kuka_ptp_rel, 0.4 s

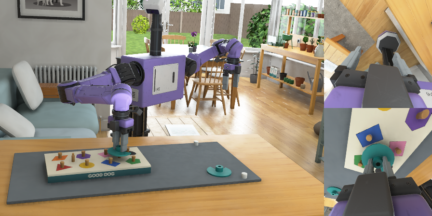R joints 127 107 61 109 -55 -123 132, 363 -536 91, 0 0 -100, -100 -8 0, 29. L joints 168 72 35 131 -23 -116 89, 350 280 228, 0 0 -100, 0 -100 0, 94. Torso joints 805. Base. Camera 1431 -1552 658, -62 74 -26, 75 66 5

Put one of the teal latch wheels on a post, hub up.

R: PTP_REL {A1 -0.05, A2 0.05, A3 -0.48, A4 -0.03, A5 -0.64, A6 0.78, A7 -0.46}
R: GRIP(1.5)
